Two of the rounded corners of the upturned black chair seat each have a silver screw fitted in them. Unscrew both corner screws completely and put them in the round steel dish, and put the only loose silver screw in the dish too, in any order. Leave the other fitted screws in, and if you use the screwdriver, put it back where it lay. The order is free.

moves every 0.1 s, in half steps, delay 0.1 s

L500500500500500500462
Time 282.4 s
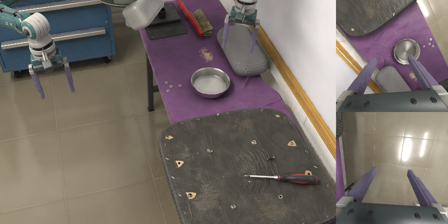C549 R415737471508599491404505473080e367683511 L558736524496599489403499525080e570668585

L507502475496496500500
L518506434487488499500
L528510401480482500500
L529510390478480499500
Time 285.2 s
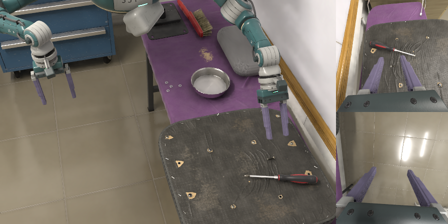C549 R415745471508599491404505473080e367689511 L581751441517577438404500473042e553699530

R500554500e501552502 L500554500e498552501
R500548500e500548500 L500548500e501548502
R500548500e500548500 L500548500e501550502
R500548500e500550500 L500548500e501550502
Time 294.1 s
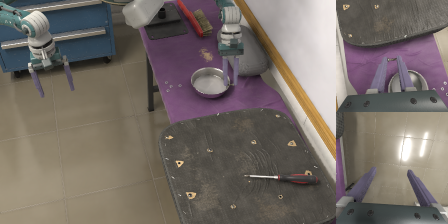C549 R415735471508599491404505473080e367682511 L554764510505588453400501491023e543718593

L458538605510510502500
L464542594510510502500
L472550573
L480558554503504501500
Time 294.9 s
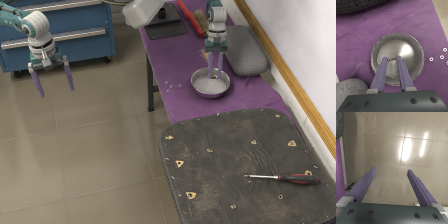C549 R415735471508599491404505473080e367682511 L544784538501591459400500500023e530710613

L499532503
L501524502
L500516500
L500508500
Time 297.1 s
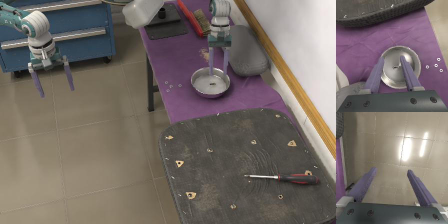C549 R415735471508599491404505473080e367682511 L546770529502590457400500497040e534711610

L522452397491488499500
L523452397491488499500
L525452396490488498500
L525452396488488498500
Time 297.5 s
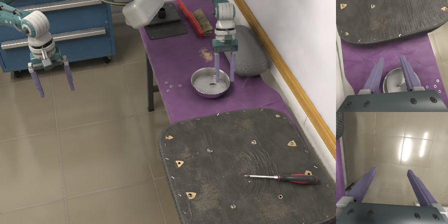C549 R415735471508599491404505473080e367682511 L550761510506588452401501489040e541719595

L523454397488486498500
L522454393488486498500
L519460392488486497500
L521462391488486497500e494502398
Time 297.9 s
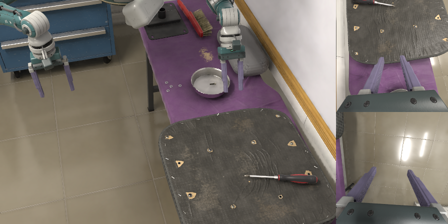C549 R415735471508599491404505473080e367682511 L554752489511584447402500480040e545722575

L518464390488484497500e497492401
L518464388488484497500e511474408
L520464389487484495500e523458416
L521466391487484495500e522448419
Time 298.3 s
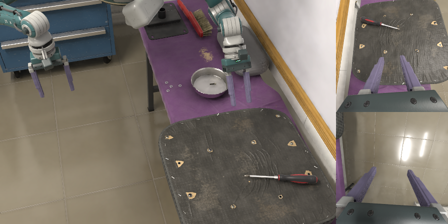C549 R415735471508599491404505473080e367682511 L558745468519580443405501470040e546720556

L521466391487484495500e513444418
L520466389487484495500e504440418
L520464389485484495500e495434415
L521466391485484495500e482430416
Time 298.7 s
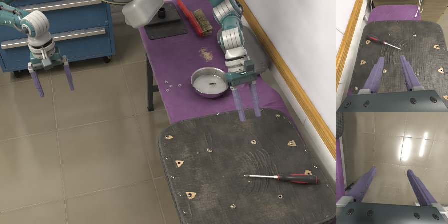C549 R415735471508599491404505473080e367682511 L562739447528575440408502460040e548709539

L517470402488486497500e472430423
L513474414490490498500e461432428
L512478430490492498500e456438436
L507484456493494499500
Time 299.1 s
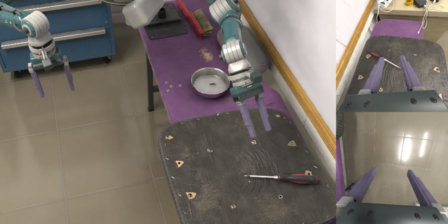C549 R415735471508599491404505473080e367682511 L565733429535570438412500452040e543696524

hold
hold
hold
hold
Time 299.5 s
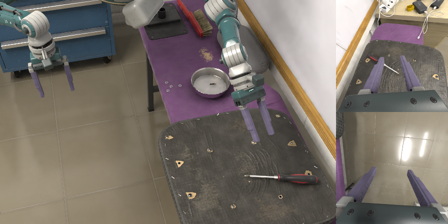C549 R415735471508599491404505473080e367682511 L566731426537568437414500450040e539690519

hold
L500502500
R500508500e500510500 L500510500e500508500
R500520500e500522500 L500522500e500520500
R500536500e500536500 L498536501e500536500
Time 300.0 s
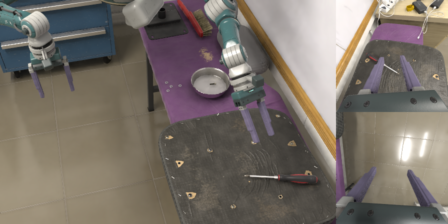C549 R415736471508599491404505473080e367682511 L566733426536568437413500450040e539691519

R500546500e500544500 L500548500e497544499
R500556500e498548501 L500556500e497548499
R500556500e498548501 L500556500e497548499
R500552500e500548500 L499550498e500548500
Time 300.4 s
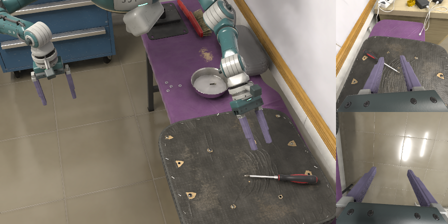C549 R415745471508599491404505473080e367690511 L566742426536568437413500450040e538698519

R500546500e500548500 L499546498e500548500
R500548500e500550500 L500548500e500550500
R500546500e500548500 L500546500e500548500
R500548500e500548500 L500548500e500548500
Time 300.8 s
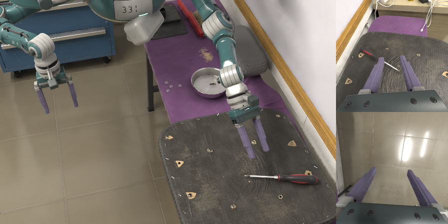C549 R415755471508599491404505473080e367699511 L566752426536568437413500450040e538708519

R500548500e500548500 L500548500e500548500
R500548500e500548500 L500548500e500548500
R500548500e500548500 L500548500e500548500
R500548500e500548500 L500548500e500548500
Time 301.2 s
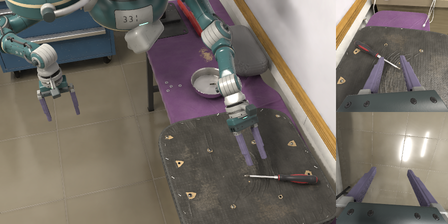C549 R415764471508599491404505473080e367708511 L566761426536568437413500450040e538717519

R500544500e500546500 L500544500e500546500
R500536500e500544500 L500538500e503544501
R500524500e500534500 L500524500e504534500
hold
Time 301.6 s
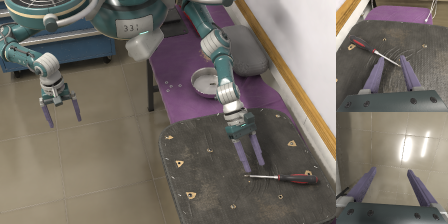C549 R415772471508599491404505473080e367717511 L566769426536568437413500450040e538726519

hold
hold
hold
hold
E499499
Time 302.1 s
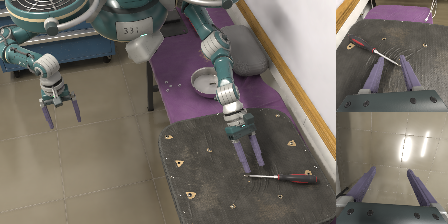C549 R415773471508599491404505473080e367719511 L566769426536568437413500450040e539728519

E488486
E467462
E446438
E439429
E451443
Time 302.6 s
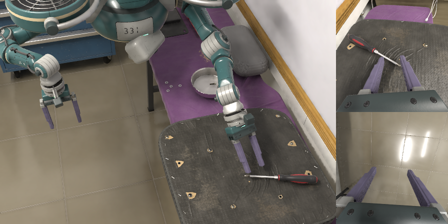C549 R415773471508599491404505473080e367719511 L566769426536568437413500450040e539728519

hold
hold
hold
hold
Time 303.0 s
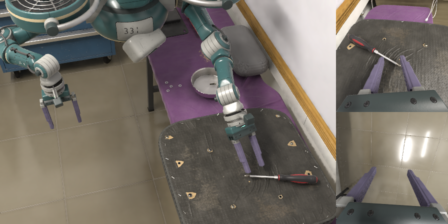C549 R415773471508599491404505473080e367719511 L566769426536568437413500450040e539728519

hold
hold
L500510500
L500520500
L498528501
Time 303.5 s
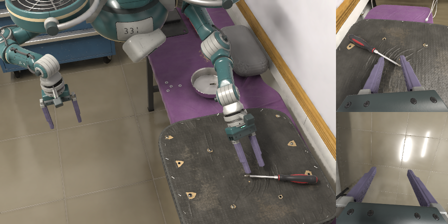C549 R415773471508599491404505473080e367719511 L566770426536568437413500450040e539728519

L497528500
L500528500e495498497
L501524502500502497497
L506514513499500498500
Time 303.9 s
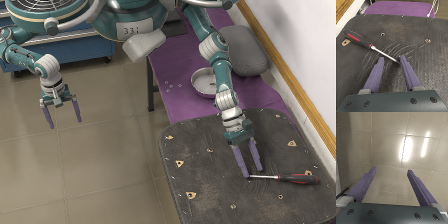C549 R415773471508599491404505473080e367719511 L565776425536568437413500450040e537729519

L505508529e545518531
L507502541501498502500e554516542
L508502542501498502495e550512540
L511500540
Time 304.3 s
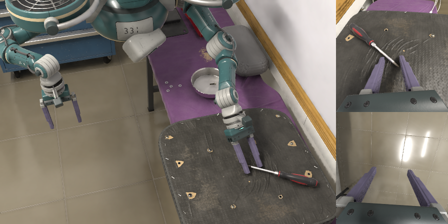C549 R415773471508599491404505473080e367719511 L567777431537568437414500450033e544731523

L513502538500498500497
L517500537
L519500536502498499497
L522500537
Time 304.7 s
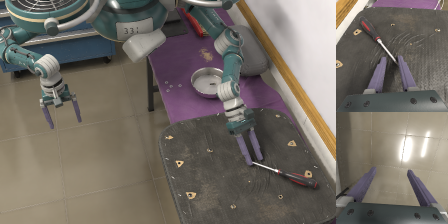C549 R415773471508599491404505473080e367719511 L569777438538568437414500449026e551734530

L522500534501498502497
L525502534
L525500531500498500500
L528500529500498500500
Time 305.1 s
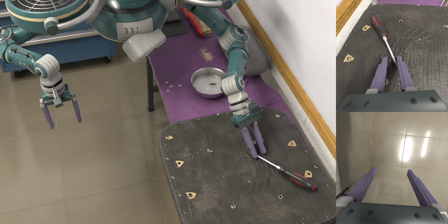C549 R415773471508599491404505473080e367719511 L574777445538568438415500448023e556734537

L530500527500496500495
L531500526
L529500523
L521502517
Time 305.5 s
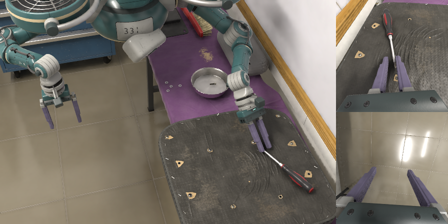C549 R415773471508599491404505473080e367719511 L579777450540568438416500446018e560733542

hold
hold
hold
L506500488
L511498476503500500500
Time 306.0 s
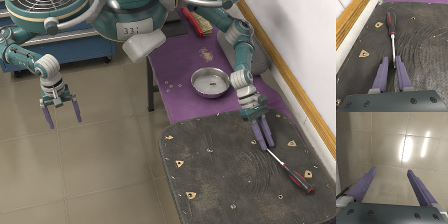C549 R415773471508599491404505473080e367719511 L581777452539568438416500446018e561733544

L514498466504502502500
L502500499500500500500
hold
L500500500
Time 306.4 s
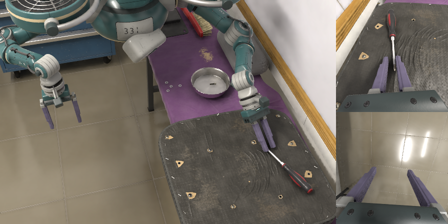C549 R415773471508599491404505473080e367719511 L582777450539568439416500446018e561733542

hold
hold
L500494497
L502488493
L508486481
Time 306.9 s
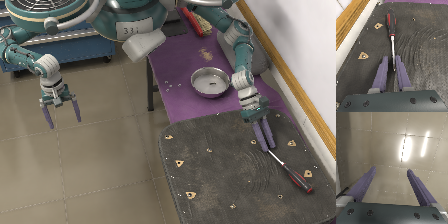C549 R415773471508599491404505473080e367719511 L582777450539569439416500446018e561733542

L512490470501502502500
L514496463504504502500
L514502466
L510508477501502502500
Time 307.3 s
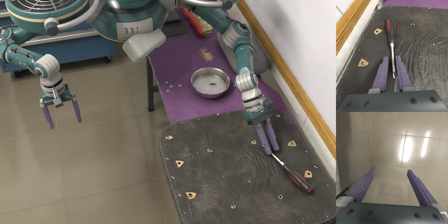C549 R415773471508599491404505473080e367719511 L584775445538570439415500447018e558731537

L505512491
L502508499
hold
hold
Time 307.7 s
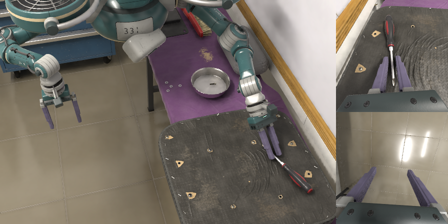C549 R415773471508599491404505473080e367719511 L585776442537570439415500448018e556731533

L500500500500500500482
hold
hold
hold
hold
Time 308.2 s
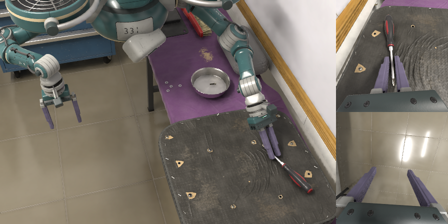C549 R415773471508599491404505473080e367719511 L585777442537570439415500448009e556731533

hold
hold
hold
L498488501
L497476502
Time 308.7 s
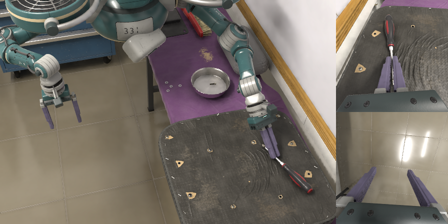C549 R415773471508599491404505473080e367719511 L585777442537570439415500448005e556731533

L485472510500502500500
L469478519500504500500
L445488534500508500500
L428494545500510500500
